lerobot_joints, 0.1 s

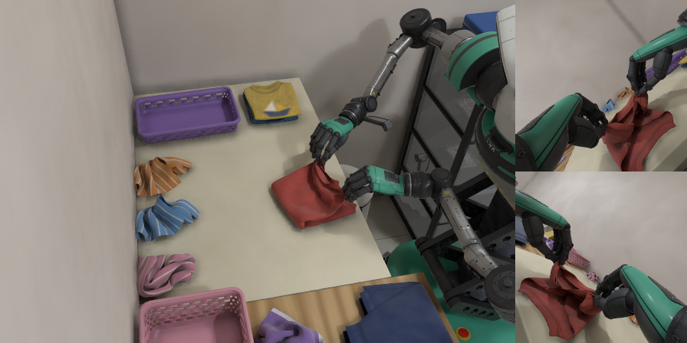R joints 51 84 -65 128 -75 -13 145, 519 -168 841, 57 43 -70, 55 43 71, 0, tips 17 45 122, 22 56 125, 4 55 125, -12 50 122, -27 52 109. L joints 74 36 -95 130 -26 -79 89, 488 -38 841, 68 -21 -70, -67 21 -71, 0, tips 14 -46 121, 22 -56 125, 4 -53 123, -12 -51 122, -28 -53 109. Torso joints 149. Base. Camera 899 788 1772, -14 -71 -69, -98 20 0
{"right_j1.pos": 51.3, "right_j2.pos": 84.4, "right_j3.pos": -64.5, "right_j4.pos": 127.5, "right_j5.pos": -75.3, "right_j6.pos": -13.5, "right_j7.pos": 145.3, "right_grip.pos": 0, "right_thumb_x.pos": 16.7, "right_thumb_y.pos": 45.4, "right_thumb_z.pos": 121.8, "right_index_x.pos": 22.1, "right_index_y.pos": 55.6, "right_index_z.pos": 125.2, "right_middle_x.pos": 4.3, "right_middle_y.pos": 54.7, "right_middle_z.pos": 124.8, "right_ring_x.pos": -12.4, "right_ring_y.pos": 50.2, "right_ring_z.pos": 121.7, "right_little_x.pos": -27.1, "right_little_y.pos": 52.0, "right_little_z.pos": 109.1, "left_j1.pos": 74.2, "left_j2.pos": 35.7, "left_j3.pos": -94.7, "left_j4.pos": 130.5, "left_j5.pos": -25.6, "left_j6.pos": -78.8, "left_j7.pos": 89.1, "left_grip.pos": 0, "left_thumb_x.pos": 13.7, "left_thumb_y.pos": -46.2, "left_thumb_z.pos": 121.0, "left_index_x.pos": 21.7, "left_index_y.pos": -56.0, "left_index_z.pos": 125.3, "left_middle_x.pos": 3.8, "left_middle_y.pos": -53.2, "left_middle_z.pos": 123.4, "left_ring_x.pos": -12.1, "left_ring_y.pos": -51.1, "left_ring_z.pos": 121.6, "left_little_x.pos": -28.0, "left_little_y.pos": -53.3, "left_little_z.pos": 109.5, "t1.pos": 148.9, "forward.pos": 0.0, "left.pos": 0.0, "turn_left.pos": 0.0}

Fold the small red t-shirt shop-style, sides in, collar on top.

{"right_j1.pos": 48.5, "right_j2.pos": 84.1, "right_j3.pos": -65.4, "right_j4.pos": 126.9, "right_j5.pos": -87.4, "right_j6.pos": -18.3, "right_j7.pos": 154.5, "right_grip.pos": 0, "right_thumb_x.pos": 17.9, "right_thumb_y.pos": 58.7, "right_thumb_z.pos": 115.5, "right_index_x.pos": 20.5, "right_index_y.pos": 43.9, "right_index_z.pos": 120.4, "right_middle_x.pos": 4.5, "right_middle_y.pos": 50.0, "right_middle_z.pos": 122.3, "right_ring_x.pos": -12.4, "right_ring_y.pos": 50.6, "right_ring_z.pos": 121.8, "right_little_x.pos": -27.0, "right_little_y.pos": 51.9, "right_little_z.pos": 109.2, "left_j1.pos": 72.2, "left_j2.pos": 35.4, "left_j3.pos": -96.9, "left_j4.pos": 129.6, "left_j5.pos": -31.8, "left_j6.pos": -79.2, "left_j7.pos": 90.9, "left_grip.pos": 0, "left_thumb_x.pos": 17.7, "left_thumb_y.pos": -59.1, "left_thumb_z.pos": 115.1, "left_index_x.pos": 20.2, "left_index_y.pos": -43.4, "left_index_z.pos": 120.3, "left_middle_x.pos": 4.0, "left_middle_y.pos": -51.6, "left_middle_z.pos": 122.8, "left_ring_x.pos": -12.1, "left_ring_y.pos": -51.0, "left_ring_z.pos": 121.6, "left_little_x.pos": -28.0, "left_little_y.pos": -53.3, "left_little_z.pos": 109.5, "t1.pos": 148.9, "forward.pos": -0.1, "left.pos": 0.0, "turn_left.pos": 0.0}
